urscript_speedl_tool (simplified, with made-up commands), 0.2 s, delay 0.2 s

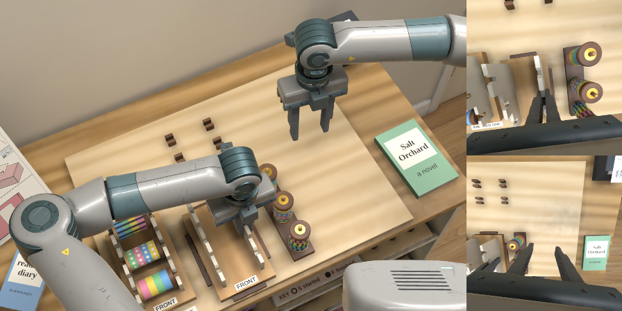R 106 1104 688, 1 100 -6, 96 0 28, 56. L -37 1211 511, 0 100 0, 91 0 42, 8. Base. Camera 1279, -4 87 49, 100 5 0

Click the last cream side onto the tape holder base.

right: speedl(in_tool([-0.008, -0.030, 0.027, -0.08, -0.45, 1.40]), a=5)
right: rq_move(143)
left: speedl(in_tool([0.002, -0.002, 0.000, 0.02, -0.02, 0.01]), a=5)
left: rq_move(200)
set_base([0.000, 0.000, 0.00])
